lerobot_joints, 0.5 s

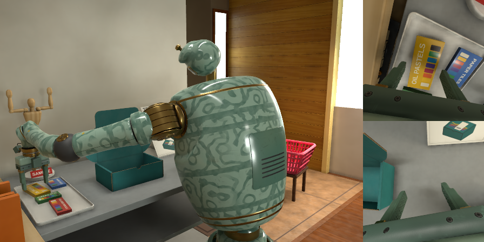R joints 120 41 -97 132 102 -94 109, 489 -113 879, 41 11 -91, 24 -97 -1, 75. L joints 80 50 -47 52 102 -116 43, 618 518 761, 1 -1 -100, 18 -98 1, 74. Torso joints 164. Base. Camera -623 766 1209, 77 -62 -18, -63 -78 -2
{"right_j1.pos": 120.4, "right_j2.pos": 40.6, "right_j3.pos": -97.5, "right_j4.pos": 132.2, "right_j5.pos": 101.7, "right_j6.pos": -94.4, "right_j7.pos": 108.8, "right_grip.pos": 68, "left_j1.pos": 80.1, "left_j2.pos": 49.6, "left_j3.pos": -46.9, "left_j4.pos": 51.9, "left_j5.pos": 102.2, "left_j6.pos": -115.9, "left_j7.pos": 43.3, "left_grip.pos": 67, "t1.pos": 164.3, "forward.pos": 0.0, "left.pos": 0.0, "turn_left.pos": 0.0}

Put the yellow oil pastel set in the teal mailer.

{"right_j1.pos": 120.4, "right_j2.pos": 40.5, "right_j3.pos": -97.5, "right_j4.pos": 132.1, "right_j5.pos": 101.7, "right_j6.pos": -94.4, "right_j7.pos": 108.9, "right_grip.pos": 68, "left_j1.pos": 78.1, "left_j2.pos": 48.6, "left_j3.pos": -46.8, "left_j4.pos": 50.1, "left_j5.pos": 99.8, "left_j6.pos": -112.1, "left_j7.pos": 40.5, "left_grip.pos": 45, "t1.pos": 164.4, "forward.pos": 0.1, "left.pos": 0.2, "turn_left.pos": 0.0}
